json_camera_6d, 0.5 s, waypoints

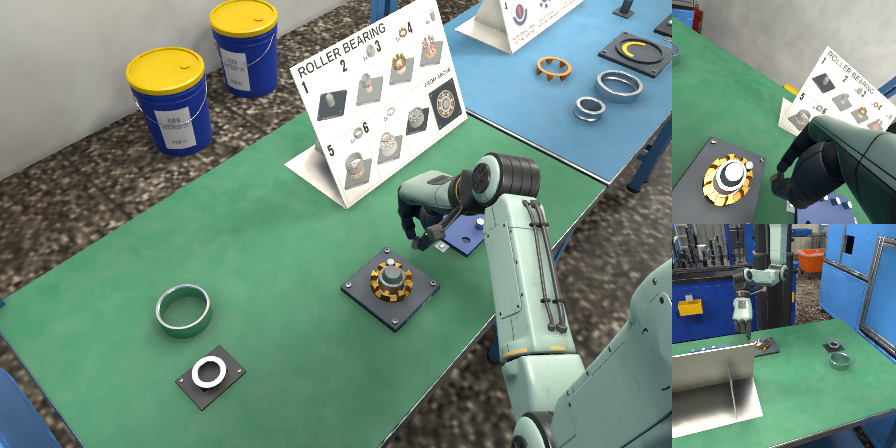R 142 21 946, 0 65 76, -52 -65 56, 1, tips 19 41 148, 22 69 150, 8 53 77, -13 50 68. Camera 818, 1 -66 -76
{"arm": {"position": [0.142, 0.021, 0.946], "rotation": [-0.856, 0.393, -0.337, -0.517, -0.651, 0.555], "gripper": 0.001, "thumb": [0.019, 0.041, 0.148], "index": [0.022, 0.069, 0.150], "middle": [0.008, 0.053, 0.077], "ring": [-0.013, 0.050, 0.068]}}

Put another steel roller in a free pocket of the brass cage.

{"arm": {"position": [0.121, 0.048, 0.934], "rotation": [-0.884, 0.347, -0.315, -0.468, -0.668, 0.579], "gripper": 0.000, "thumb": [0.020, 0.050, 0.146], "index": [0.023, 0.059, 0.147], "middle": [0.008, 0.053, 0.077], "ring": [-0.014, 0.052, 0.067]}}
